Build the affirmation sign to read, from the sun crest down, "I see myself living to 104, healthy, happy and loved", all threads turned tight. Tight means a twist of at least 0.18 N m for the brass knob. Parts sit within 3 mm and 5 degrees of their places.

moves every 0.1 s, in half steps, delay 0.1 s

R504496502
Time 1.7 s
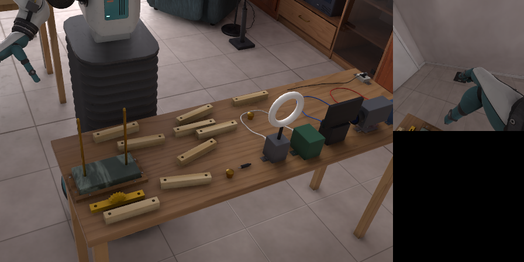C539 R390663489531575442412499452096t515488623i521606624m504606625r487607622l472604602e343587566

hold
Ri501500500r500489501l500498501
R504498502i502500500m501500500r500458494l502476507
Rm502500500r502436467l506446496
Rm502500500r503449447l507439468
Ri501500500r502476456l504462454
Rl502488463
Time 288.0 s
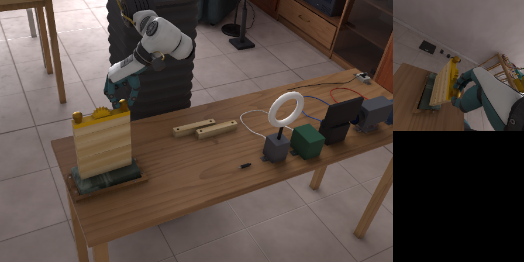C539 R463673489500600500401500484019t516529624i524562625m507563625r490543556l478541551e465640569

R500496504t500511497i499494498m499496498
R500496504500496500500t500504499i499498499m500498499
R500496504500492500500t500499500i500501500m500501500
R500496504500484500500t500497500i500503500m501503500
R501496503501452498500t499496500i500504500m500504500
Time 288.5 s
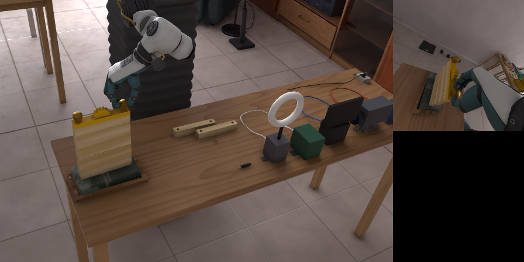C539 R463673489500600500402500482020t517528624i524563625m506563625r490543556l478541551e465640569

R501498503501416498500
R499498502498392499500t499499500i500503500m500503500r500499501l500500501
R499496502498384499500r500498503
R501496503498382499500r500496505l501498505
R501496503499380502500i499501500m500501500r500498506l500499503
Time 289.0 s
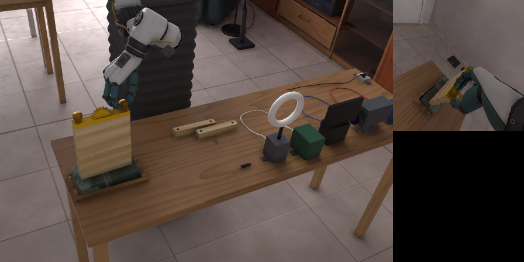C539 R463673489501600501444501417029t516524624i524568625m507568625r490542558l478541552e454658581

R501496503499380502500l501497504
R502496501500380500500l501498503
R504496502501380498500r500500502l501499503
R503496504501378498500r500500502
R503496504501380498500r500500502
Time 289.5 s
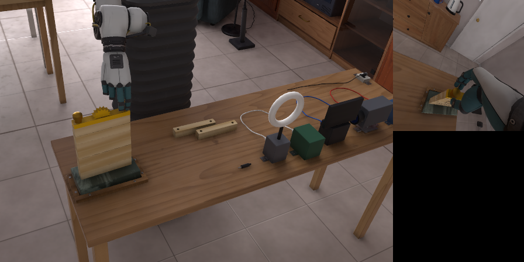C539 R463673489499600500533501405029t516525624i523569625m507569625r490540563l479538558e437661579

R501494503501380498500r500500502l500501501
R501496503501384498500
R501494503501388498500
R501494503502398496500
R501494503501414498500
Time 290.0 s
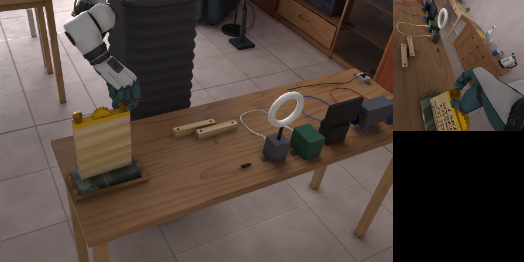C539 R463673489499600500597501478029t516525624i523569625m507569625r490540566l479539559e428648566

R501496503500426500500
R502494505500446500500
R502494505500472500500
hold
hold
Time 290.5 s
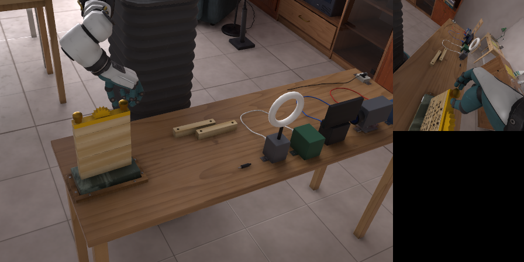C539 R464673489500600500595500532029t516525624i523569625m507569625r490540566l479539559e437631556

hold
hold
Rt499501500i500499500m500499500
Rt499505500i500495500m500496500
hold
R500496504500502500500t500504500i500495500m500495500
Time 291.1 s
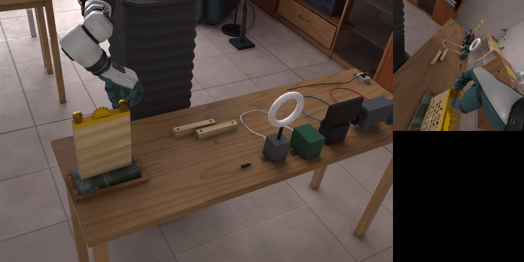C539 R464673489500600500595500532025t515527624i524566625m507567625r490540566l479539559e437631556

R500496504500504500500t500499500i500495500m500495500
R500496504498506499500i500497500m500498500
R500496504498514499500t501506498i500498499r500500499
R498496504500538500500t501513497i499497498m499497498r500500497l500500498
R501496503500562500500t502516496i499494498m499494497
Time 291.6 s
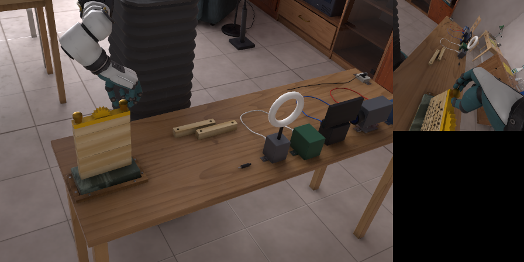C539 R464673489500600500597500524021t515528624i524563625m507564626r490540566l479539559e435633557

R501496503500580500500t502513497i499493498r500500497l501500497
R502496505500596500500i499492498r500500497
R503496504500608500500m500493498r500500497l501501498
R503496504500616500500r500500497l500500498
R503496504500618500500r500500497l500500498
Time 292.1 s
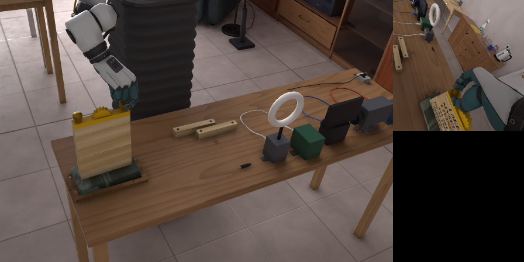C539 R463673489500600501581501441019t514529624i524563625m506563625r490540560l479540555e427655572

R503496504498620499500
R501496503500620500500t502513497r500501498l500501498
R501496503499620502500
R501496503501620503500
R503496504501618503500m500494497r499501499l500501498
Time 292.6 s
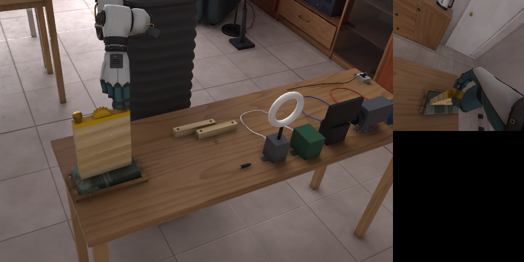C539 R463673489501600500501500400019t515529624i524563625m506563625r490541558l479540553e441662581

R501496503501620503500
R501496503501620503500
R501496503501618503500r500501499
R501496503499612502500
R500496504499604502500
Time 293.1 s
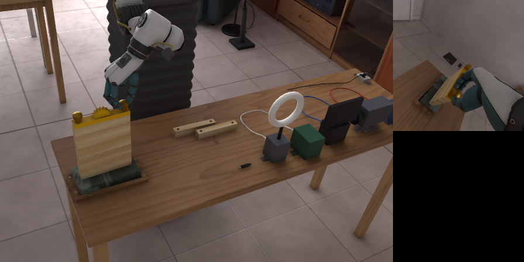C539 R464673489500600500411500454019t514529624i524563625m506563625r490542556l478541551e463648574

R500496504499570502500
R500496504500530500500
hold
hold
Rt501511497i499494498m500495498r500501499
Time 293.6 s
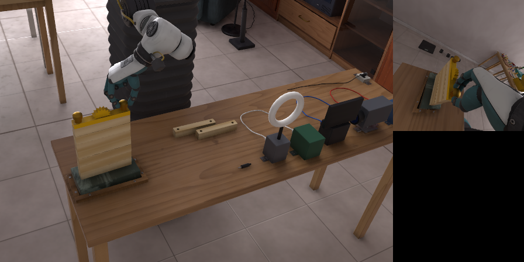C539 R464673489500600500401500484019t515529624i524563625m507563625r490542556l478541551e465640569

R500496504500498500500t500504499i499498499m500498499r500501500
R500496504500494500500t500499500i500501500m500501500r500499500
R501496503500484500500t500497500i500503500m500503500r500499500
R501496503500454500500t500496500i500504500m500505500
R501496503500420500500m500504500
